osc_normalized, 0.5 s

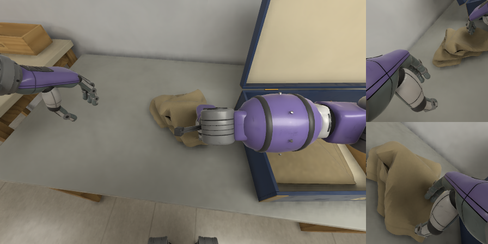R 459 -62 59, 6 0 -100, 100 -5 6, 60, tips 15 9 124, 21 84 126, 4 84 125, -13 85 122. L 418 256 212, 0 0 -100, -87 49 0, 45, tips 15 -17 124, 21 -77 125, 4 -77 125, -12 -77 122. Base. Head 0 55. Camera 169 0 508, 57 0 -82, 0 -100 0

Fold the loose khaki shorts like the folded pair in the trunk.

[-0.005, -0.009, -0.164, -0.001, 0.015, 0.000, -0.25, 0.000, 0.000, 0.000, 0.000, 0.000, 0.000, 0.000, 0.000, 0.000, 0.000, 0.000, 0.000, 0.000, 0.000, 0.000, 0.000, 0.000, 0.000, 0.05, 0.000, 0.000, 0.000, 0.000, 0.000, 0.000, 0.000, 0.000, 0.000, 0.000, 0.000, 0.000, 0.000, 0.000, 0.000, 0.000, 0.000]
